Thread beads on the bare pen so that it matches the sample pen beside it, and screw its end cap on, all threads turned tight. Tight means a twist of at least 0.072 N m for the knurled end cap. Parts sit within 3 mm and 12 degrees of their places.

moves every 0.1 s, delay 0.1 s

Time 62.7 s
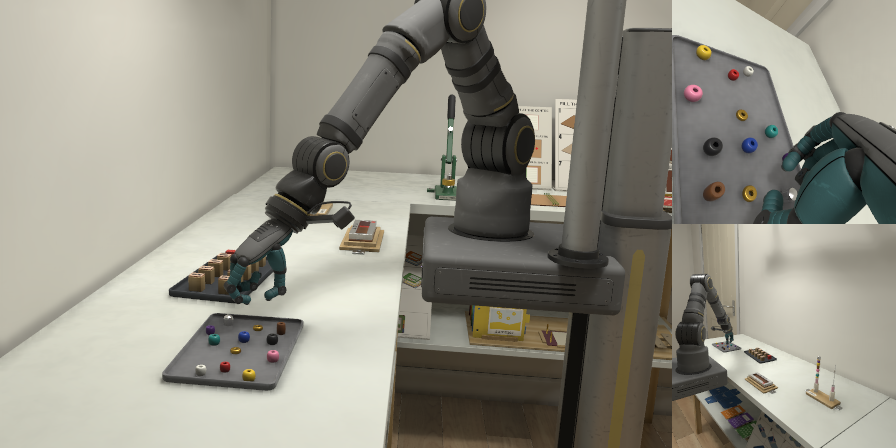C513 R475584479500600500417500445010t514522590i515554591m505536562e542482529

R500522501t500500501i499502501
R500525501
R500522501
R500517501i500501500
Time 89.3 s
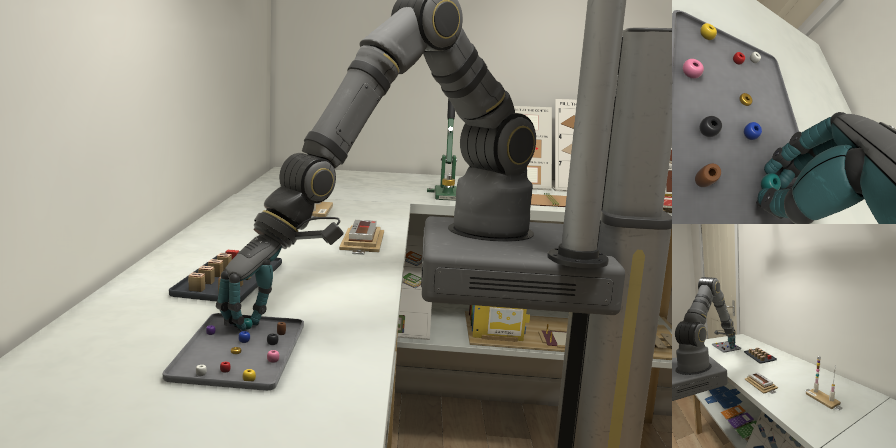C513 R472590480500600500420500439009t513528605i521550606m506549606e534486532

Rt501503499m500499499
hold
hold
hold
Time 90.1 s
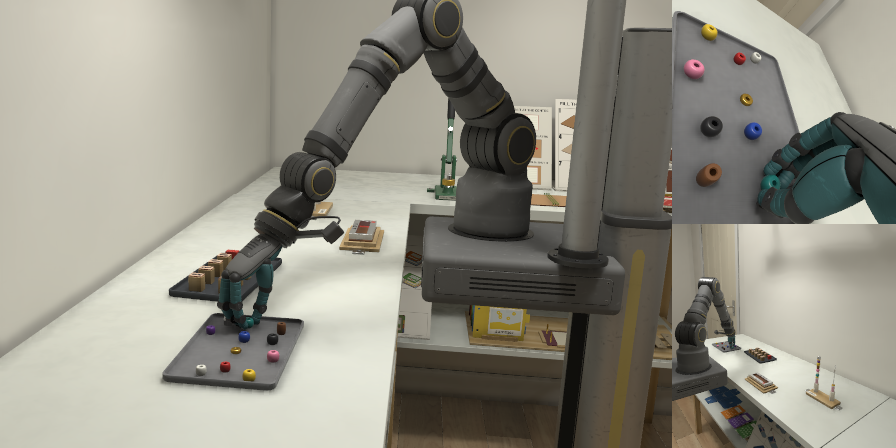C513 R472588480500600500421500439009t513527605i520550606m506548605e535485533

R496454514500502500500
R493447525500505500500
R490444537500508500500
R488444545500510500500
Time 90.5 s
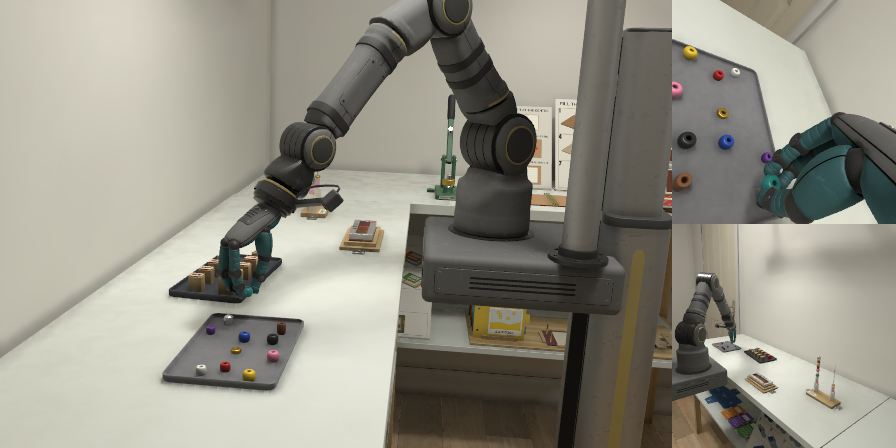C513 R471574485500600500419500442009t513527605i520550606m506548605e541478541

R487445550500511500500
R486445553500511500500
R486447554500511500500
R485449557500511499500
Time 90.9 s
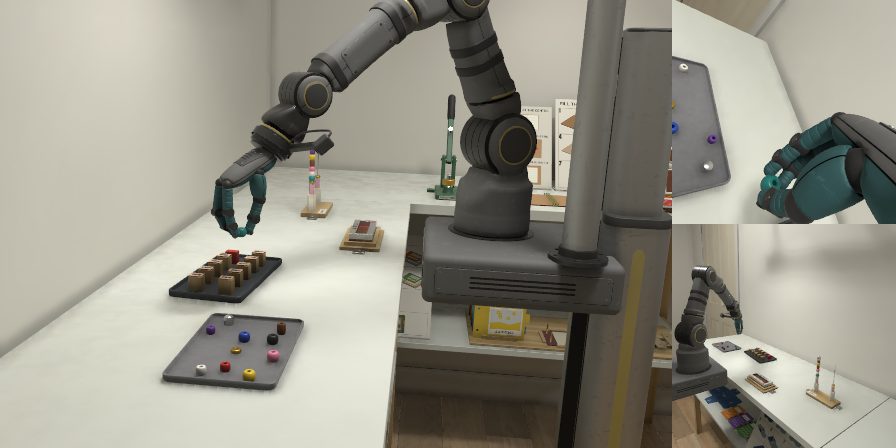C513 R466557500500600499412499452009t513527605i520550606m506548605e550472549

R484455560500511499500
R483463564500512499500
R481473568500512500500
R481482571501512500500
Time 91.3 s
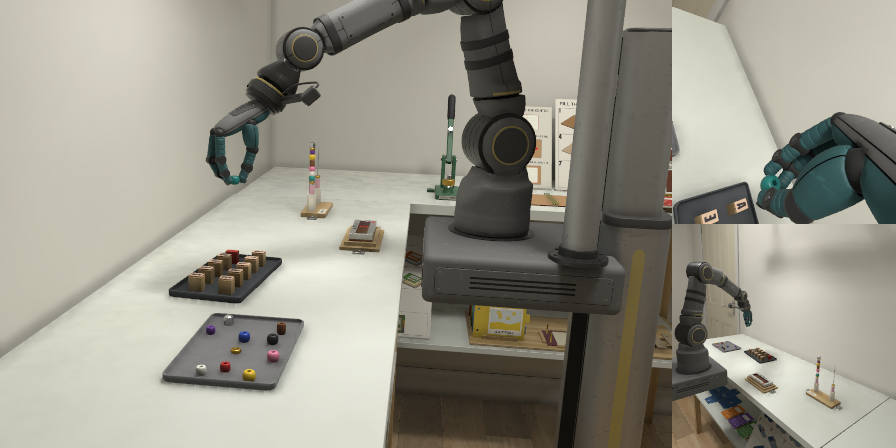C513 R461543519500600499407500463009t513527605i520550606m506548605e556470554

R480490574501511500500
R480496575500511500500
R479499576500511500500
R480500575500511500500
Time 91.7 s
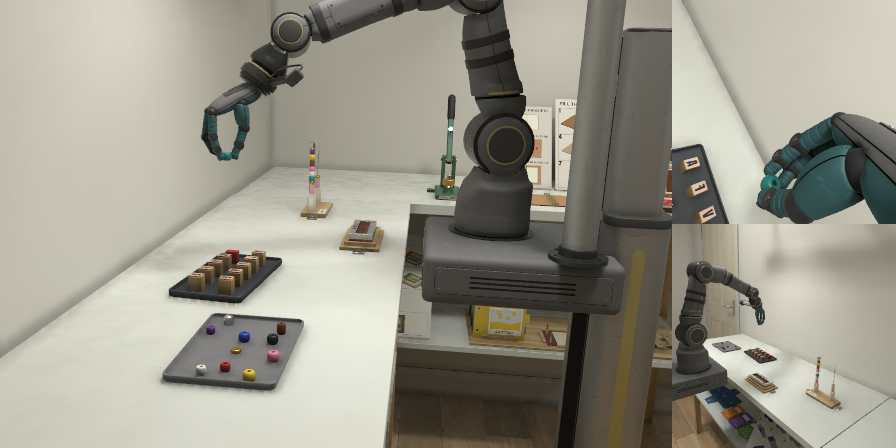C513 R455540542500600500403500475009t513527605i520550606m506548605e554471557

R482499575501512500500
R485500576501512500500
R489500577501513500500
R493500578500513500500
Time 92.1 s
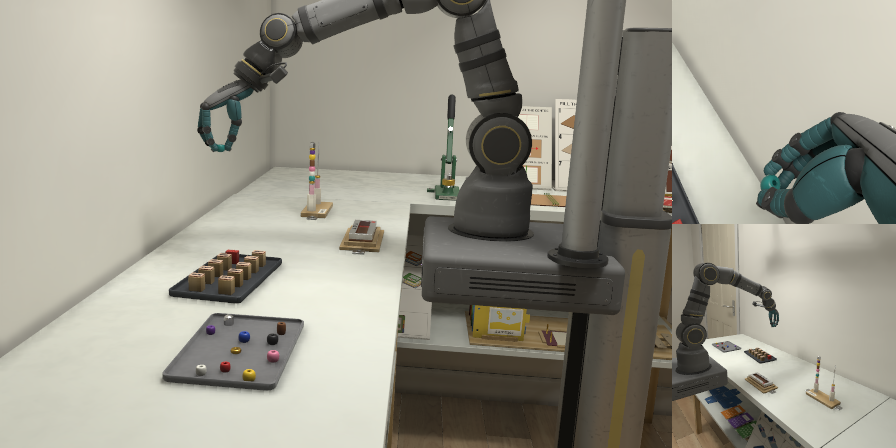C513 R449540566500600500401500487009t513527605i520550606m506548605e549472561

R498500577500513501500
R502500577500512501500
R507499576500512501500
R512499576501512500500
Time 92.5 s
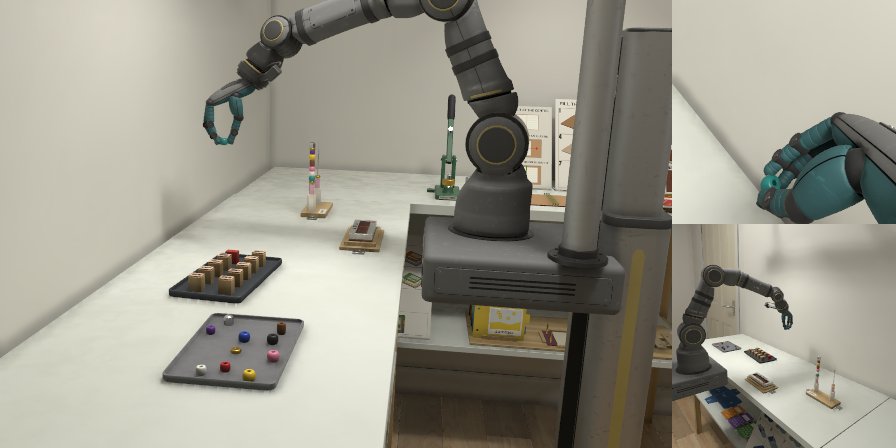C513 R448540590500600500400500501009t513527605i520550606m506548605e545474566

R516499575501512500500
R520500575501511500500
R524500574500511500500
R527500572500511500500
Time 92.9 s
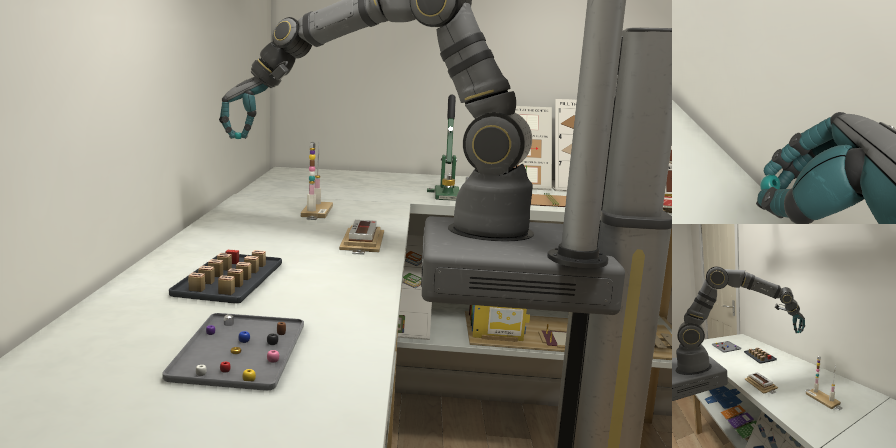C513 R454540617500600500401500515009t513527605i520550606m506548605e544476572

R530500571500511500500e497508519
R533500569500511500500
R535500568501511500500
R537499568501511500500
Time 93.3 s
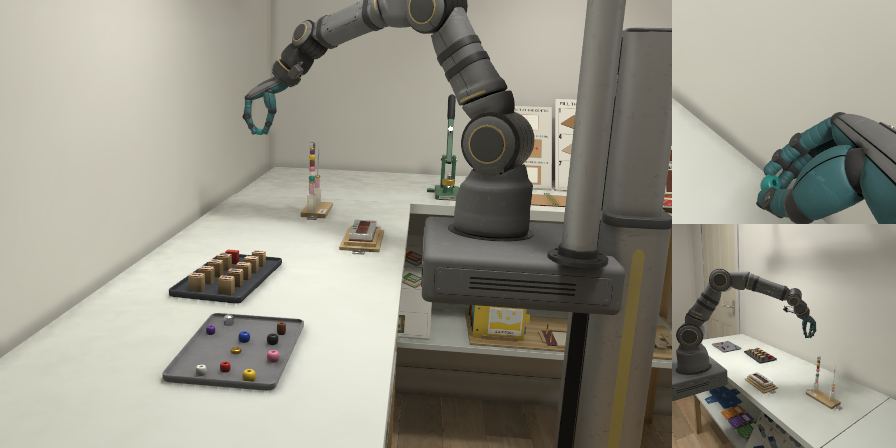C513 R464540639500600500404500527009t513527605i520550606m506548605e543479579

R537499567501511500500
R538500567500511500500
R537500567500511500500
R537500567500511500500
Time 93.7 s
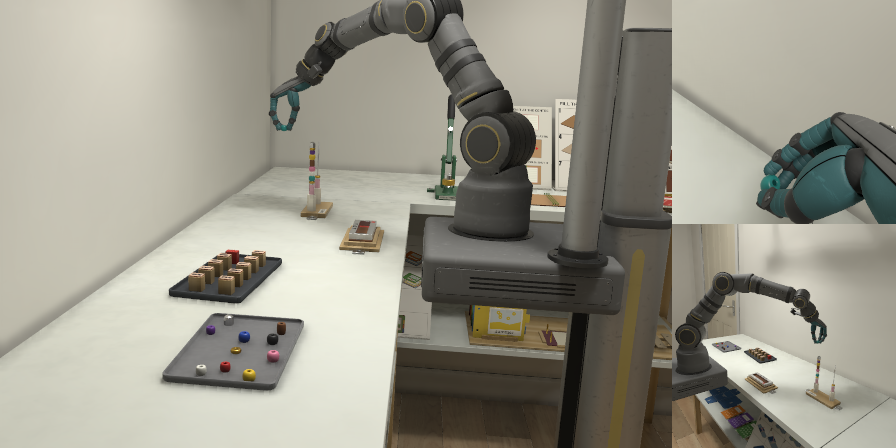C513 R476539661500600500408500538009t513527605i520550606m506548605e543483588

R537500566501511500500
R536501564501510500500
R530505553501508500500
R523509539500506500500
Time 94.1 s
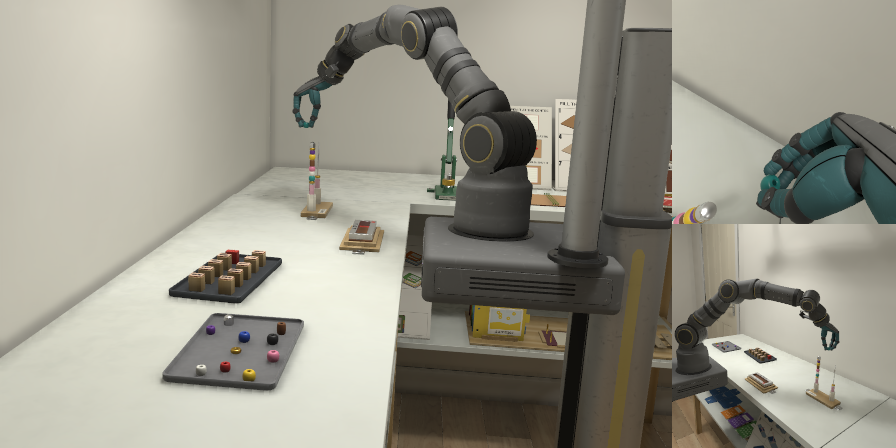C513 R486540679500600500412500548009t513527605i520550606m506548605e543492599

R513508523500504500500
R507505511
hold
hold
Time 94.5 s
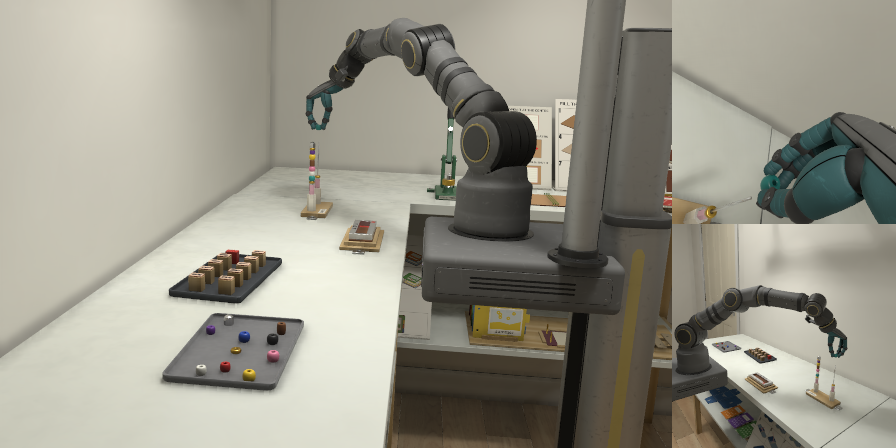C513 R491542687500600500414500551009t513527605i520550606m506548605e544496603

hold
R499500500
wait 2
R500507500
R500514501
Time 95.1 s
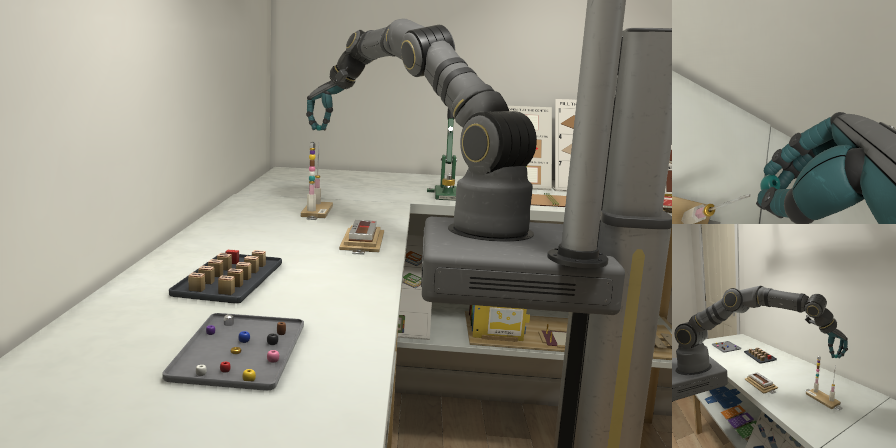C513 R491542687500600500414500552009t513527605i520550606m506548605e544496603

R500519501
R500518501
R500515500
R500512500
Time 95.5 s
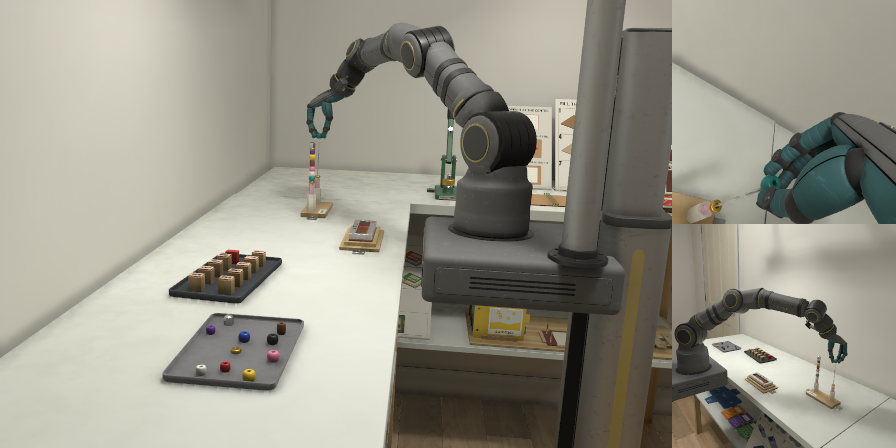C513 R491548687500600500414500552009t513527605i520550606m506548605e544497604

R500515500
R500520500
R499526500
R499531499
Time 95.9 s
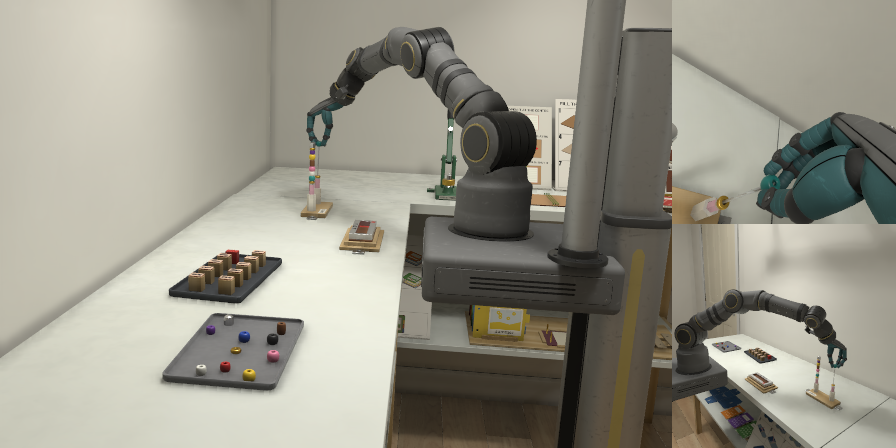C513 R491554687500600500414500552009t513527605i520550606m506548605e543498604

R499534500
R500535500
R500531500
R500525500
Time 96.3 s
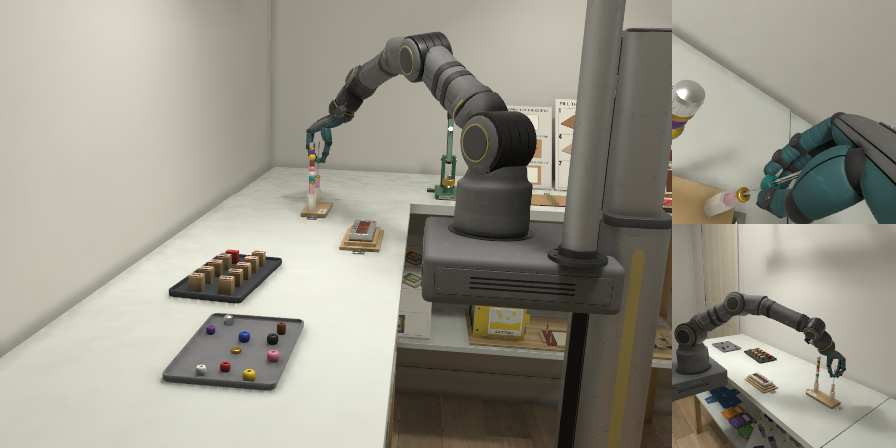C513 R491565687500600500414500551009t513527605i520550606m506548605e543500606

R500516499
R500508500
R500503500
hold
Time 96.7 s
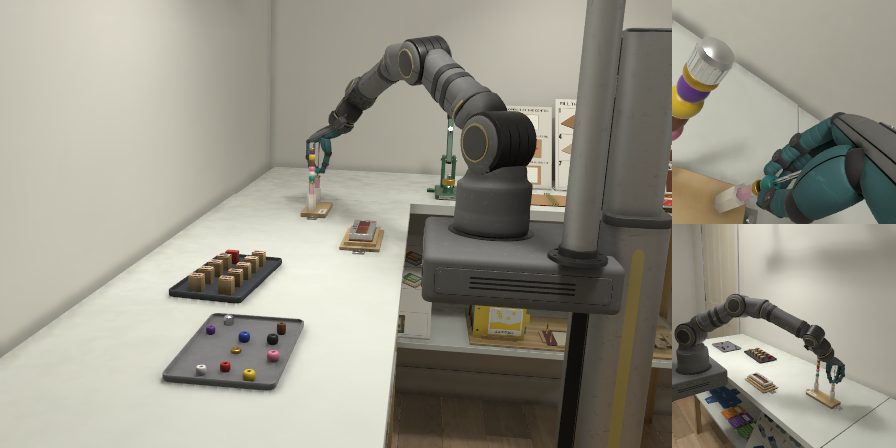C513 R491569687500600500414500551009t513527605i520550606m506548605e543501606

hold
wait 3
R500500499
hold
hold
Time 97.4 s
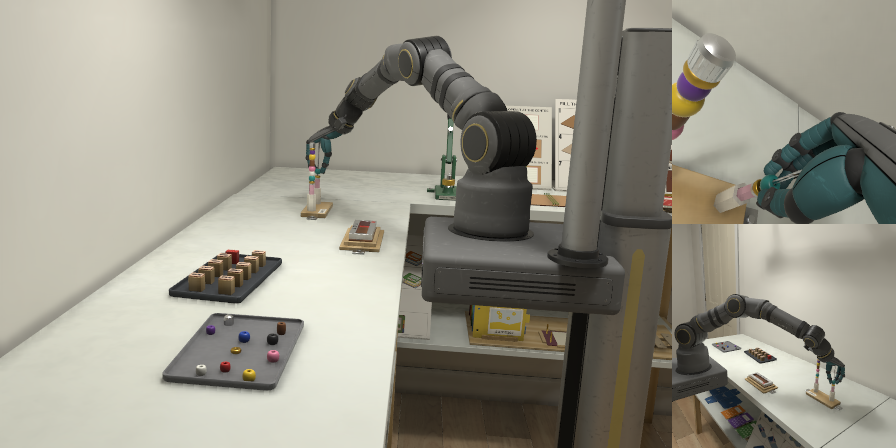C513 R491569687500600500414500552009t513527605i520550606m506548605e543501606

R500500499
hold
hold
hold
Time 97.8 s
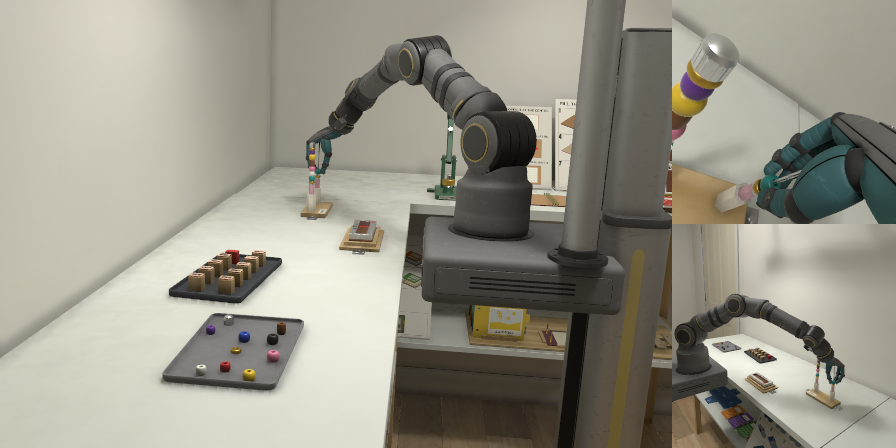C513 R491569687500600500414500551009t513527605i520550606m506548605e543501606

Rt500502500i500499500
Rt501500500i500499500m500499500
Rt500499500i500501500m500501500
Rt500498500i500502500m500502500
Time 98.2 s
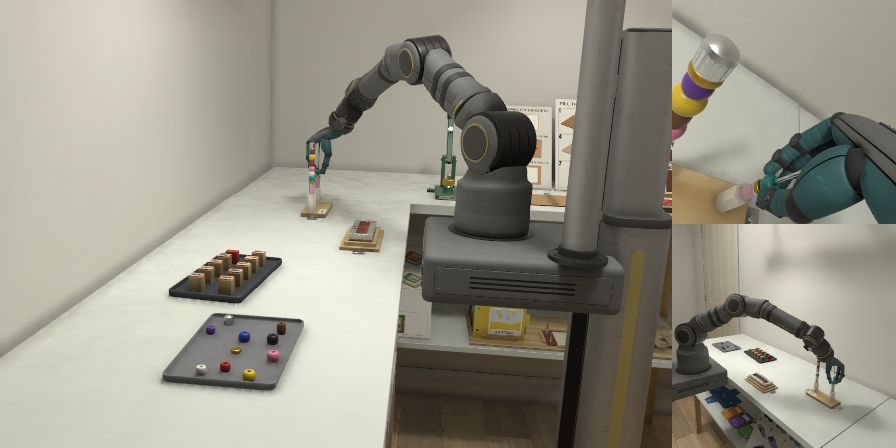C513 R491569687500600500414500552010t513526605i521550606m506549606e543501606

Rt500498500i500503500m500503500
Rt500497500i500503500m500504500
Rt500497500i499505499m500506500
hold
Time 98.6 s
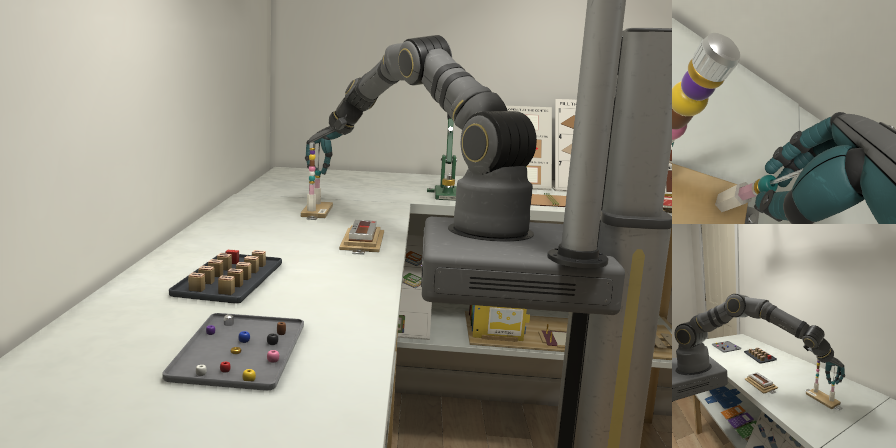C513 R491569687500600500414500552017t513524605i520554606m506553605e543501606

Ri500502500
hold
R500493500i500499500
R500481500
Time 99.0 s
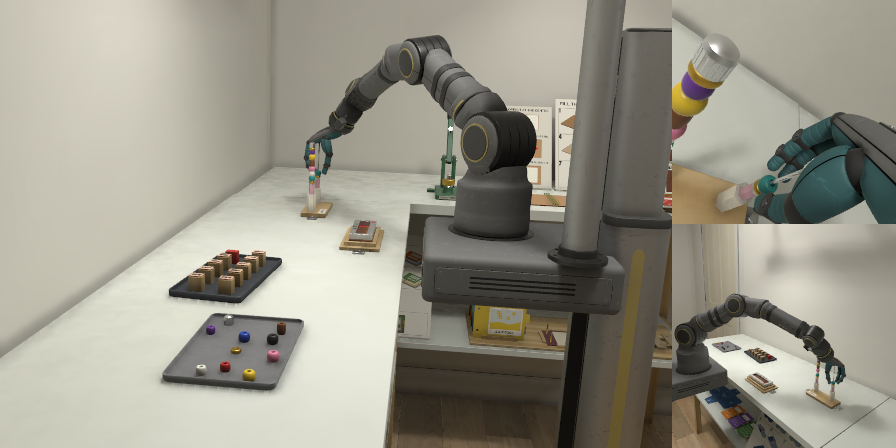C513 R491569687500600500414500552020t513523605i520556606m506556605e543501606

R500463500
R500444499
R495437490t500501500i500499500m500499500
R488440474500499500500
